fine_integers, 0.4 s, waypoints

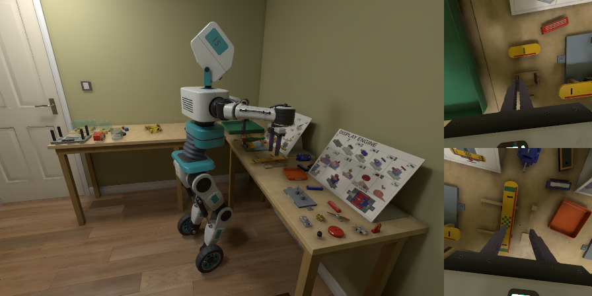R 378 -292 86, 0 0 -100, -22 -97 0, 64. L 505 211 50, 0 0 -100, -30 -96 0, 8. Base. Camera -490 -1144 563, 47 81 -36, 87 -50 2
37798,-29243,8575,-31204,3511,-10,6364,50545,21084,4974,-31046,4694,10,781,0,0,0

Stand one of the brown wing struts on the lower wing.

37799,-29247,8575,-31204,3513,-10,6364,50183,20415,9517,-31045,4692,4,43,0,2,0
